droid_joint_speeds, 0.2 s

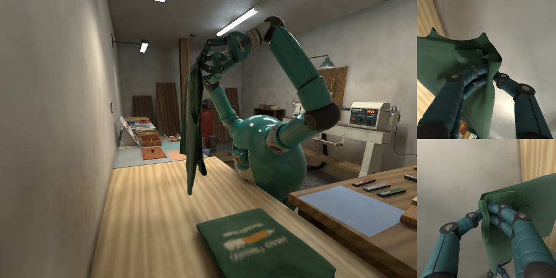R joints 170 27 -66 74 -109 112 87, 435 91 566, 90 -8 -43, -41 19 -89, 4, tips 0 -12 145, 12 9 145, -12 9 146. L joints 147 97 -53 94 -85 88 24, 490 341 567, 88 -21 -43, 43 -9 90, 3, tips 0 15 146, 12 -4 146, -12 -5 145. Torso joints 386. Base. Camera 712 940 474, -36 -91 -21, -93 37 0

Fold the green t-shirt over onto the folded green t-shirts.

[0.02, -0.43, 0.15, -0.51, -0.29, 0.05, -0.08, 1.00, 0.000, 0.000, 0.000, 0.000, 0.000, 0.000, 0.000, 0.000, 0.000, -0.06, 0.15, 0.01, -0.25, 0.15, -0.07, -0.42, 1.00, 0.000, 0.000, 0.000, 0.000, 0.000, 0.000, 0.000, 0.000, 0.000, -0.004, 0.000, 0.000, 0.00]
